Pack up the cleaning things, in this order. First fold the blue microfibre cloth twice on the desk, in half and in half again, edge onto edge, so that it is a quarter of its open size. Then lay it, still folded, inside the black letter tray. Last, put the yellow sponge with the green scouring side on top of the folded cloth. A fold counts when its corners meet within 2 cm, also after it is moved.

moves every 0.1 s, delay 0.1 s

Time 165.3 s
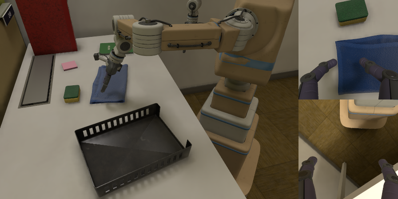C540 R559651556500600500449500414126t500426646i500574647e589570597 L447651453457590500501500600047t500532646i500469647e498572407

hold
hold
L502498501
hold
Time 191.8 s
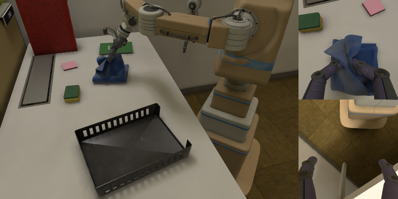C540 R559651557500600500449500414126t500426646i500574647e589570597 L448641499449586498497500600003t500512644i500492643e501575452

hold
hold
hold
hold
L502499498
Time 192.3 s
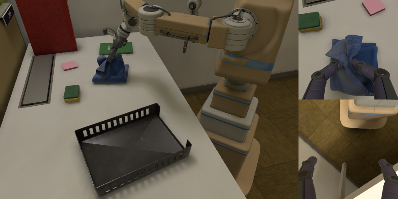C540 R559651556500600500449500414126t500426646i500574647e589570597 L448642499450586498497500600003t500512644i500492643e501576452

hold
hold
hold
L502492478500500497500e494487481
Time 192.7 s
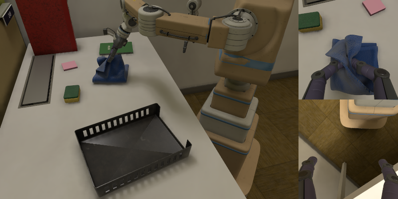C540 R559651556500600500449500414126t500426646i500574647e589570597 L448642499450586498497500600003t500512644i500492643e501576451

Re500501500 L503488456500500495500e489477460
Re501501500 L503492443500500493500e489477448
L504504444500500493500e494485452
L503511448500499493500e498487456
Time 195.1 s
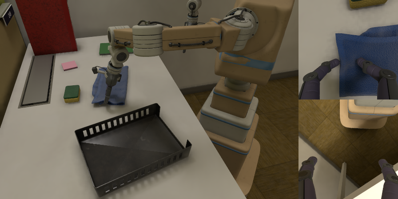C540 R559651556500600500449500414126t500426646i500574647e589570597 L450660446468595499497500600036t500526646i500474647e498573404

L499467504500503499500
L495472519500508500500
L492484528500514500500
L490492535499518500500
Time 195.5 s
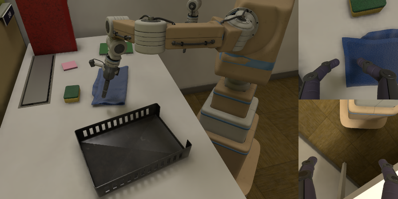C540 R559651556500600500449500414126t500426646i500574647e589570597 L449650446469595501502500600036t500526646i500474647e499568403

L490496538500519500500
L490498538500519501500
L489498538500519501500
L489498539500518501500
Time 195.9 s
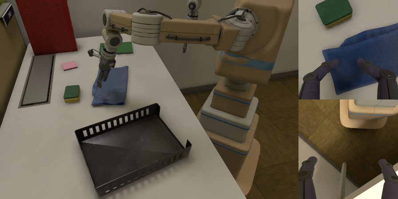C540 R559652556500600500449500414126t500426646i500574647e589570597 L444648461470595508528500596036t500526646i500474647e497567414

L489499538501518500500
L491503533501518500500
L494506524500516501500
L497504513500511501500
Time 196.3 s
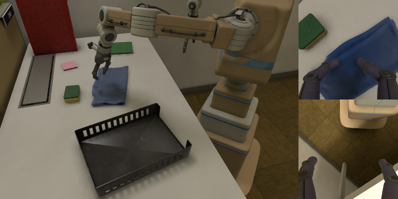C540 R559652556500600500449500414126t500426646i500574647e589570597 L440649476474595516552500586036t500526646i500474647e496568428

hold
hold
hold
L502507496501503500500t500503500i500498500
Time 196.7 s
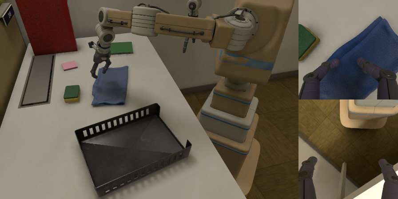C540 R559651556500600500449500414126t500426646i500574647e589570597 L439651480475595518560500580036t500526646i500474647e496569432

L502516492502506499500t500505500i500495500
L502521489502508498500
L501520490502508498500
L502520493502506499500
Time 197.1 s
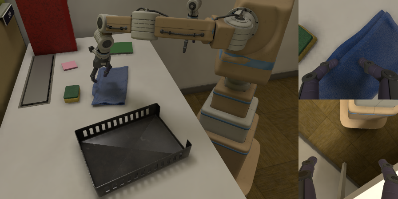C540 R559651556500600500449500414126t500426646i500574647e589570597 L439656477478595522565498576043t500531646i500470647e496572429

L502518496
L502511498
hold
L503498502
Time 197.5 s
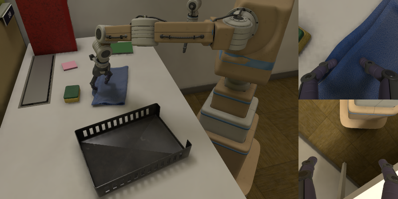C540 R559651556500600500449500414126t500426646i500574647e589570597 L439664475481595524569496572046t500531646i500469647e496577428

L504498502t500499500i500501500
L504498503t500491498i500514497
L504498502t500482495i500527492
L504498503t500473490i500538484
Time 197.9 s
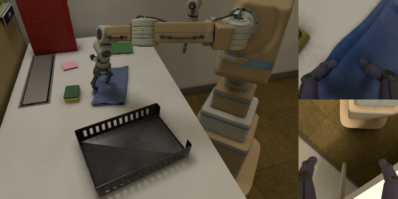C540 R559651556500600500449500414126t500426646i500574647e589570597 L439664476480595524569496572041t500529646i500472646e496577428

L504498502t500475490i500532484
L505498503t500485495i500518492
L505498503t500512506i500484509
L504498503t500510506i500484509
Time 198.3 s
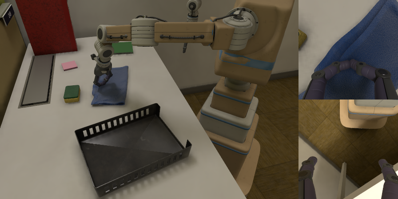C540 R559651556500600500449500414126t500426646i500574647e589570597 L440664477480595524569496572000t500509640i500498638e496577428

L504498502
hold
Li500496501
Li500496501
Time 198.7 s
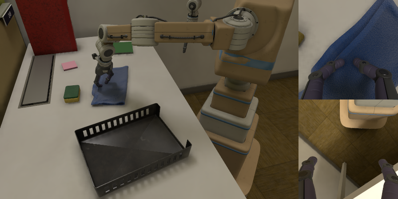C540 R559651556500600500449500414126t500426646i500574647e589570597 L441664478480595524569496572018t500519646i500484646e496577428

Lt500496499i500504499
Lt500487495i500517493
Lt500480491i500529486
Lt500481491i500527486
Lt500483491i500523486
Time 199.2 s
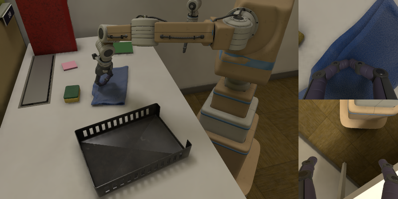C540 R559651556500600500449500414126t500426646i500574647e589570597 L441664478480595524569496572000t500508642i500497641e496577428

Lt500482491i500523486
Lt500503504i500495506
Lt500503504
Lt500501503i500497504
Lt500497500i500502501
Lt500495500i500504500
Lt500495500i500504500
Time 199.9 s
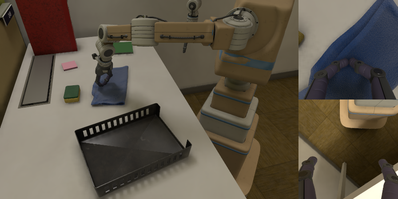C540 R559651556500600500449500414126t500426646i500574647e589570597 L441664478480595524569496572000t500509646i500494646e496577428

Lt500495500i500505500
Lt500494500i500505500
Lt500487494i500517491
Lt500477487i500532480
Lt500471481i500541470
hold
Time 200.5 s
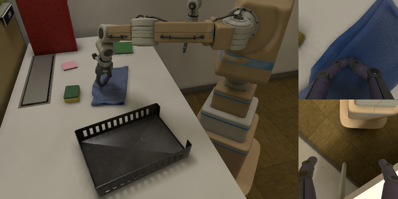C540 R559651556500600500449500414126t500426646i500574647e589570597 L441664478480595524569496572000t500505647i500495648e496577428

L502493501
L503483501
L504475502
L503471502
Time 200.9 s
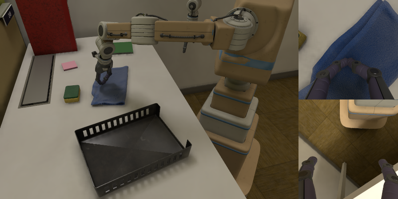C540 R559652556500600500449500414126t500426646i500574647e589570597 L441660478480595524569496572000t500504647i500495648e496575428

L502472503
L501479503
Lt500500499i500501499
hold
